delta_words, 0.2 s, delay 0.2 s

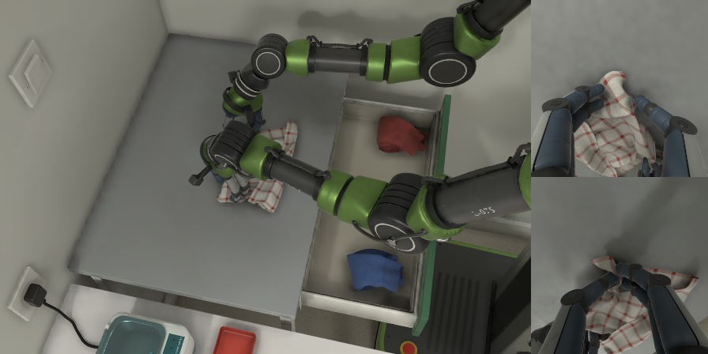R -124 1109 797, -4 100 1, 92 3 39, 0, tips 0 -9 145, 12 3 146, -12 5 147. L -163 1120 657, 1 100 -2, -68 2 73, 42, tips 0 30 145, 12 -29 147, -12 -29 147. Base. Camera 1277, -6 85 52, 100 7 0

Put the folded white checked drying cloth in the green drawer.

R left 1t500525487i500481490m500481490 L right 1 down 3 away 1 tipaway 0 close 11t500495500i500506500m500505500 B500500500
